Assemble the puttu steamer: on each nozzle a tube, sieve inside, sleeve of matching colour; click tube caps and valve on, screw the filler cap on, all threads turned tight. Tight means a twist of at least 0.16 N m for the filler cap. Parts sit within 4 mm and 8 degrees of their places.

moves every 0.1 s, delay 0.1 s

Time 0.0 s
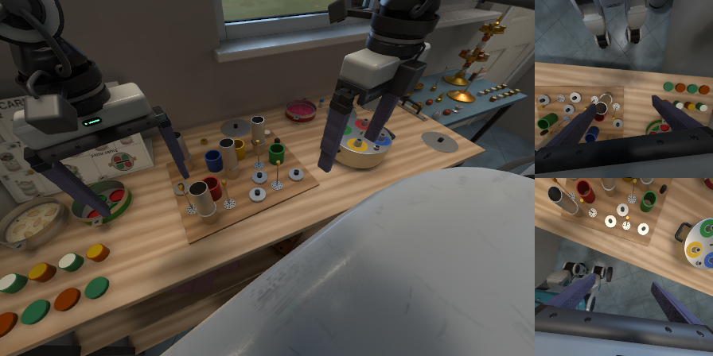C550 R541566321500600500580500560128e613511303 L447574304500600500420500440128e403518244 E463549

hold
B500500498
B500500494
B500500488
B500500482
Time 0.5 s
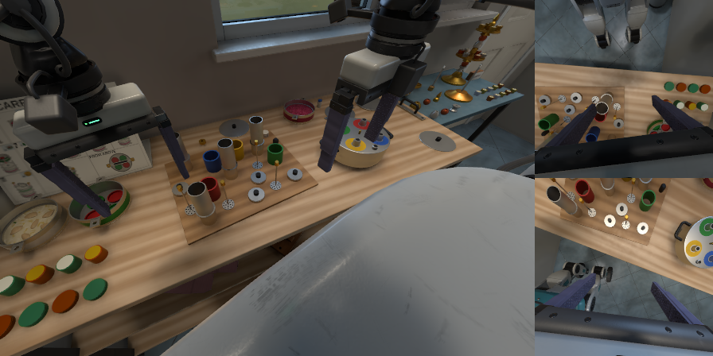C550 R541566321500600500580500560128e613511303 L447574304500600500420500440128e403518244 E463549

B500500475
B500500469
R501500500 B500500464
L501500501 B500500459
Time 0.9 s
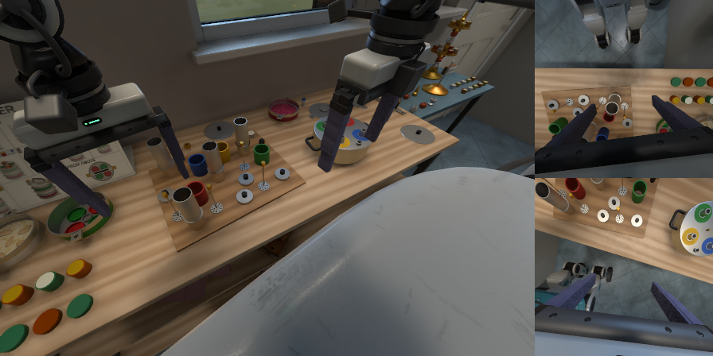C550 R541566321500600500580500560128e613511303 L447574304500600500420500440128e403518244 E463549

B500500454
B500500448
B500500444
B500500439
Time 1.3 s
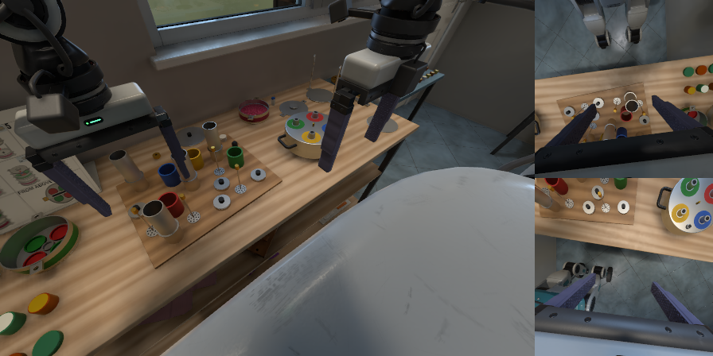C550 R541566321500600500580500560128e613511303 L447574304500600500420500440128e404518244 E463549

B500500435
R501500500 B500500432
B500500429
B500500425
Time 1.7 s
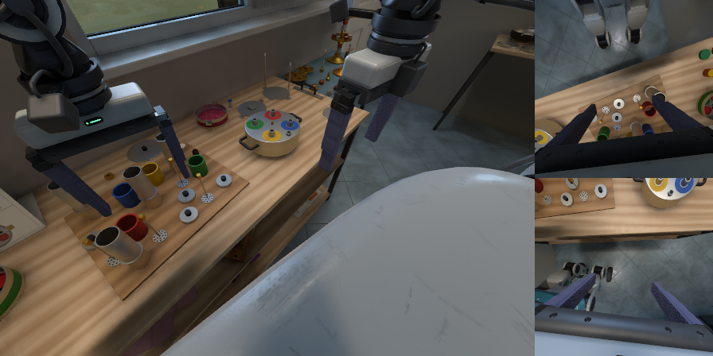C550 R541566321500600500580500560128e613511303 L447574304500600500420500440128e404518244 E463549

L501500500 B500500422
B500500420
B500500419
B500500418
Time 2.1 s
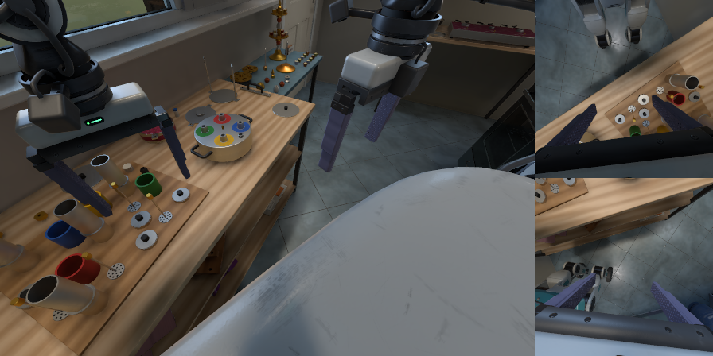C550 R541566321500600500580500560128e613512303 L447575304500600500420500440128e404518244 E463549

B500500417
B500500416
B500500416
B500500417
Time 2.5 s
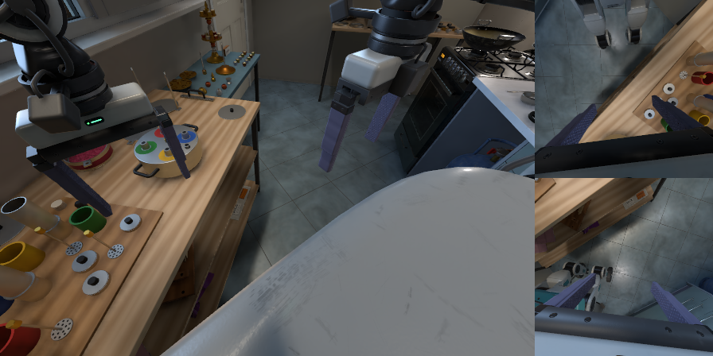C550 R541566321500600500580500560128e613512303 L447575304500600500420500440128e404518244 E463549

B500500418
B500500420
B500500422
B500500424
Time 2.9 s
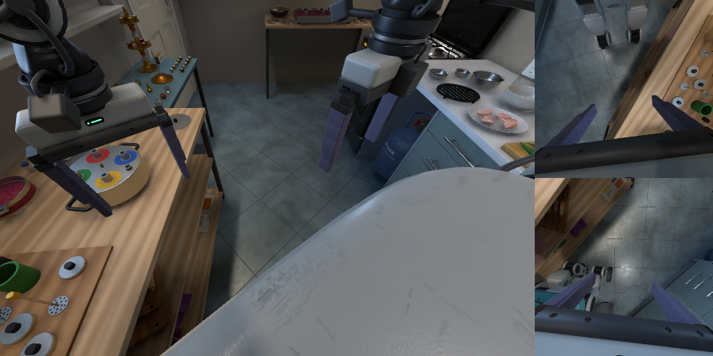C550 R541566321500600500580500560128e613512303 L447575304500600500420500440128e404518244 E463549

B500500426
B500500429
B500500433
B500500437
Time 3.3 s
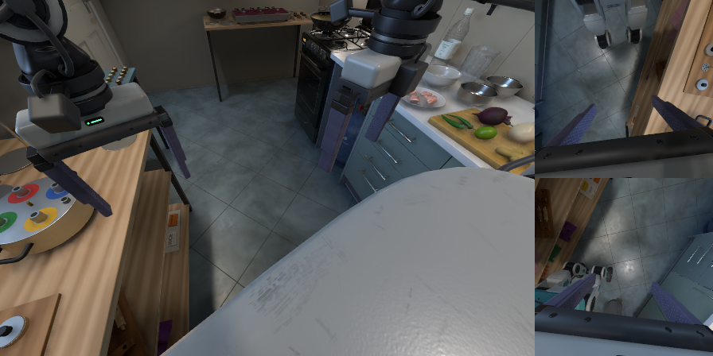C550 R541566321500600500580500560128e611512305 L447575304500600500420500440128e403518241 E463549

B500500441
B500500445
L499500500 B500500450
B500500455
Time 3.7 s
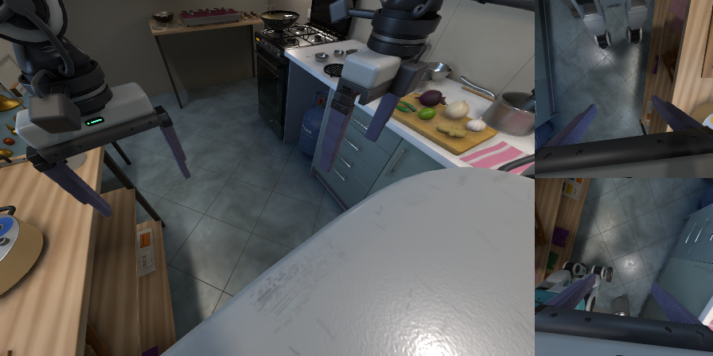C550 R541566321500600500580500560128e613511303 L447574304500600500420500440128e404518244 E463549

B500500460
R499500500 B500500466
L500500499 B500500472
B500500478
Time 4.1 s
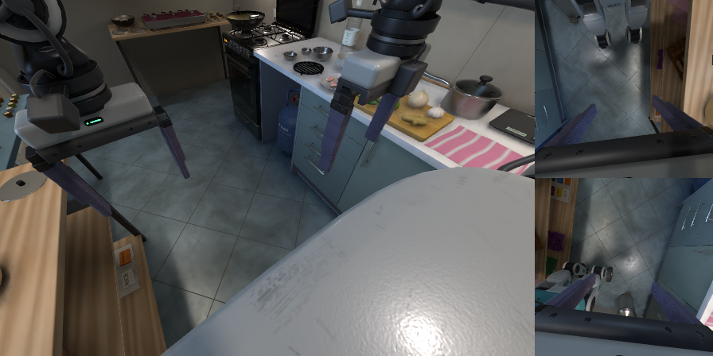C550 R541566321500600500580500560128e612511304 L447574304500600500420500440128e403518243 E463549

B500500484
L499500500 B500500490
R499500500 B500500495
B505500499
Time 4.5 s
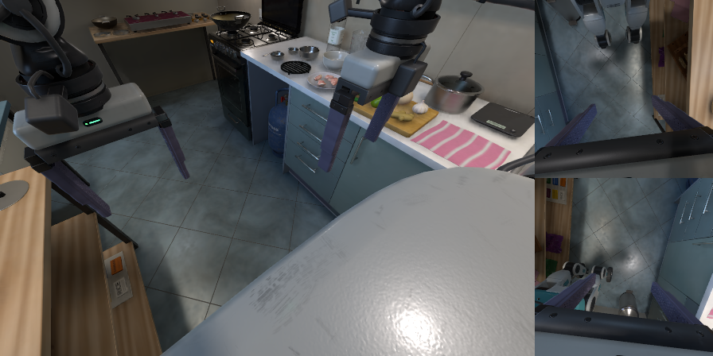C550 R541566321500600500580500560128e613511303 L447574304500600500420500440128e403518244 E463549

B514500500
B524500500
B534500500
B543500500
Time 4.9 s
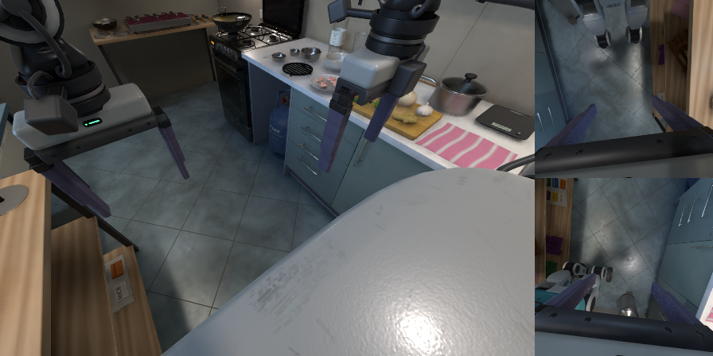C550 R541566321500600500580500560128e612511303 L446574304500600500420500440128e403518244 E463549

B551500500
B557500499
B562500499
B565500500
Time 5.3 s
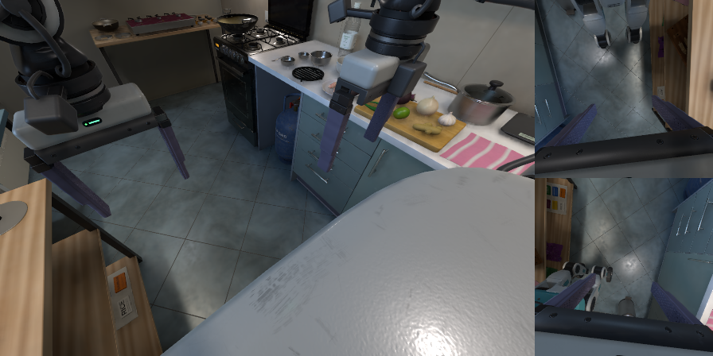C550 R541566321500600500580500560128e615511300 L446574304500600500420500440128e405518241 E463549

B566500500
B565500499
B563500499
B560500500
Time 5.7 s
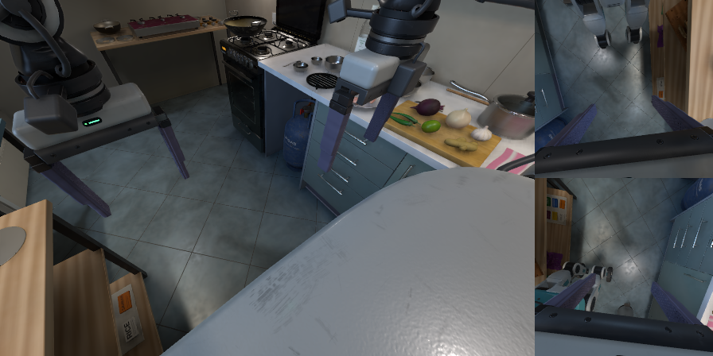C550 R541566321500600500580500560128e613510303 L447575304500600500420500440128e403518244 E463549

B554500500
B547500500
B539500500
B531500500
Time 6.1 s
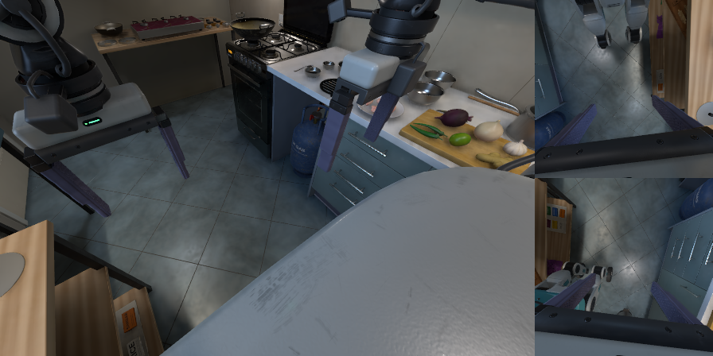C550 R541566321500600500580500560128e613510303 L447575304500600500420500440128e403518244 E463549

B521500499
B510500499
B502500503
B499500510
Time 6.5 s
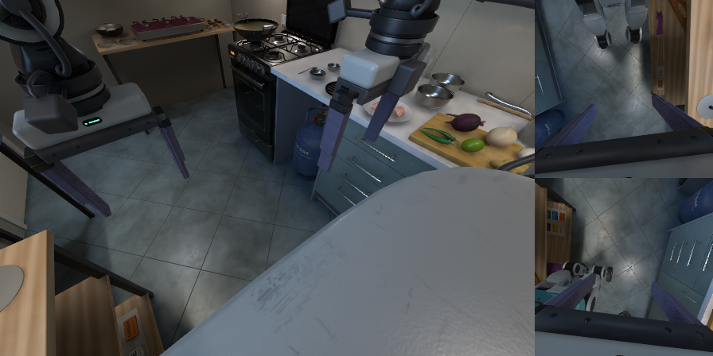C550 R541566321500600500580500560128e613510303 L447575304500600500420500440128e403518244 E463549

B499500518
B500500527
L499500500 B501500537
B501500545
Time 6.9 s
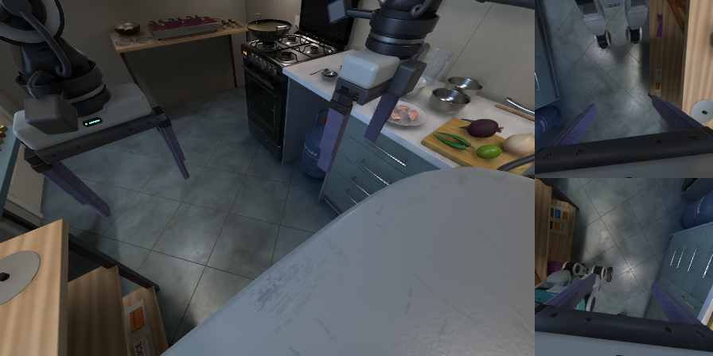C550 R541566321500600500580500560128e613510303 L446574304500600500420500440128e403518244 E463549

R499500500 B501500552
B500500558
L499500499 B500500564
B500500570
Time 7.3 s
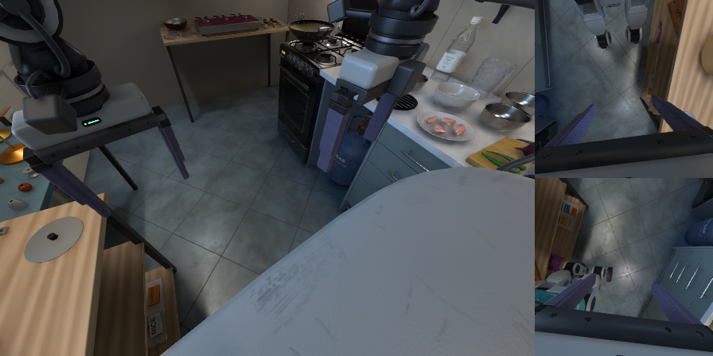C550 R541566321500600500580500560128e612510303 L446574304500600500420500440128e403518244 E463549

R499500500 B500500574
B500500577
B500500579
B500500580
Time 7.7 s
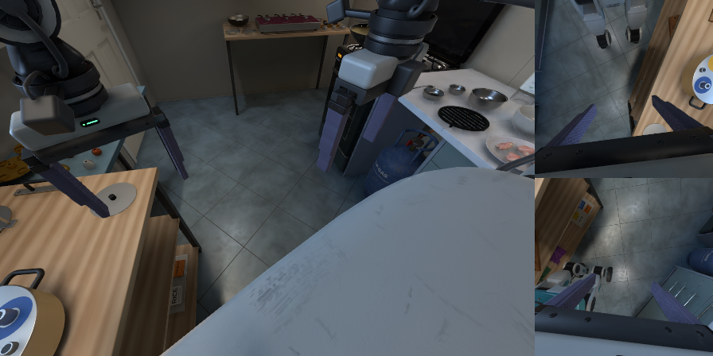C550 R540566321500600500580500560128e612510303 L446574304500600500420500440128e403518243 E463549

B500500579
B500500578
B500500576
B500500573
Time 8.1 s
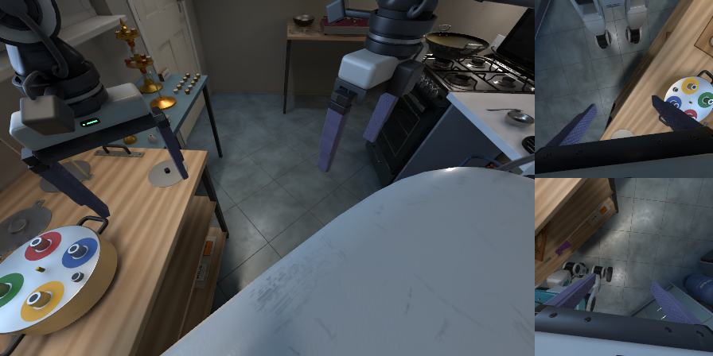C550 R541566321500600500580500560128e615510300 L446574304500600500420500440128e404518247 E463549

B500500568
B500500563
B500500557
B500500550
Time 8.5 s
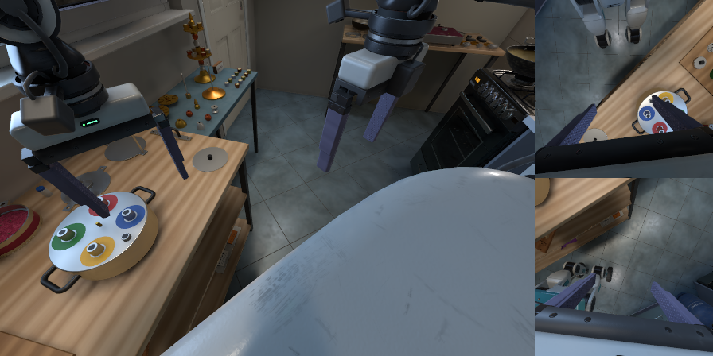C550 R541566321500600500580500560128e612510303 L446574304500600500420500440128e403518243 E463549

B500500542
R501500500 L501500501 B500500534
B500500526
B500500517
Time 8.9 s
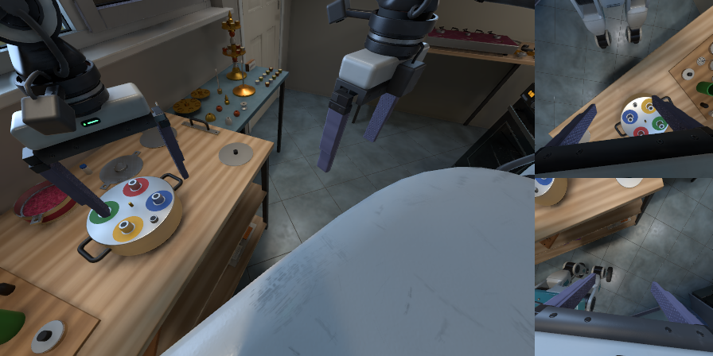C550 R541566321500600500580500560128e613510302 L446574304500600500420500440128e403518245 E463549

R501500500 L501500500 B500500507
hold
hold
hold
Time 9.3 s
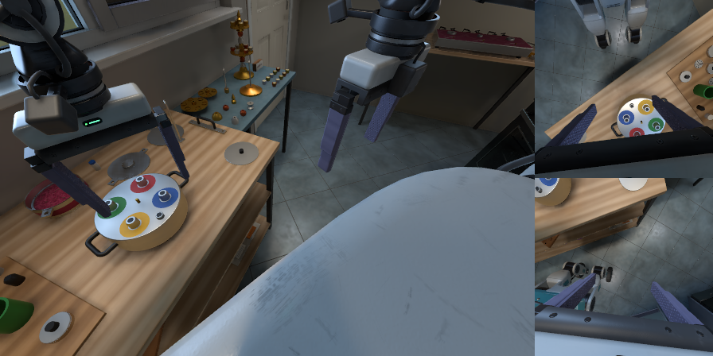C550 R541566321500600500580500560128e613511303 L447574304500600500420500440128e403518244 E463549

hold
L500500500 E504500
E522500
E550499
E583499
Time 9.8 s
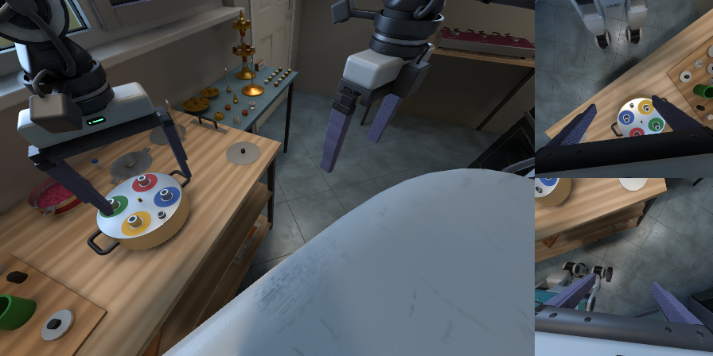C550 R545566319500600500583500556128e616511297 L450574307500600500417500444128e404518249 E466549

E612499
E635499
E647498
E649498
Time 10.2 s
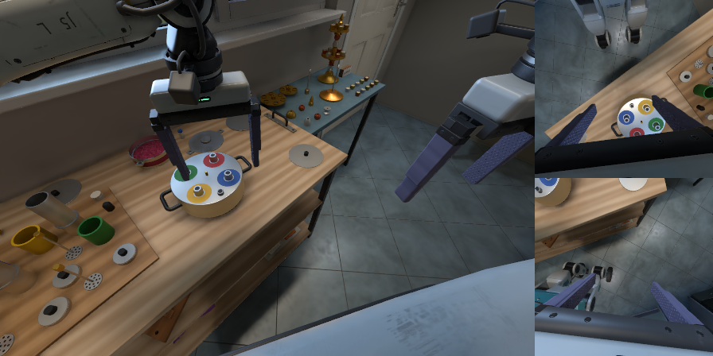C550 R583566288500600500599500510128e635511235 L493575321500600500401500490128e425518292 E494549

E640498
E620499
E591499
E557500
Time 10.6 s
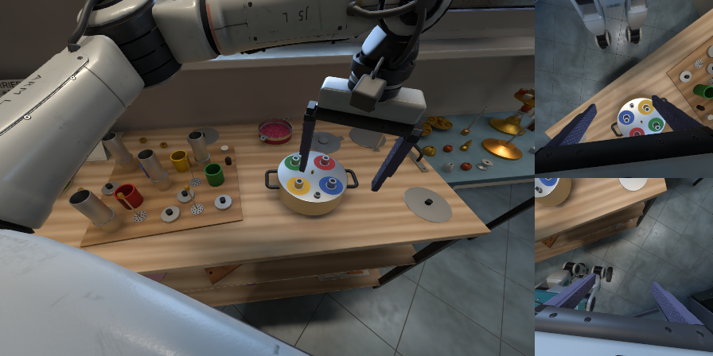C549 R601566232500600500588500453128e615511159 L546575310500600500412500547128e473518324 E528549

hold
hold
hold
hold
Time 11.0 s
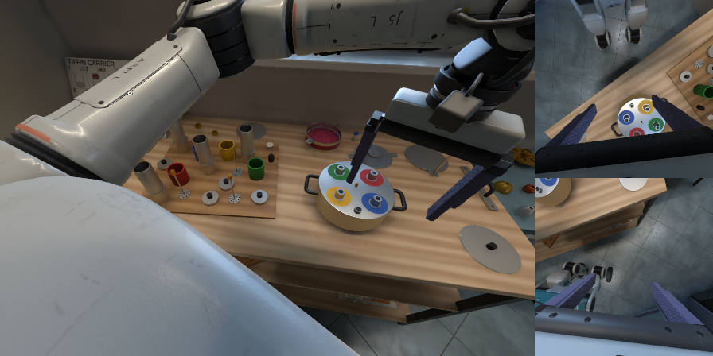C549 R601566218500600500581500441128e604511143 L557575303500600500419500559128e486518327 E536549

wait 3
L500500502500499500500
L499500508500494499500
L497500517499487498500
L494500527498480497500
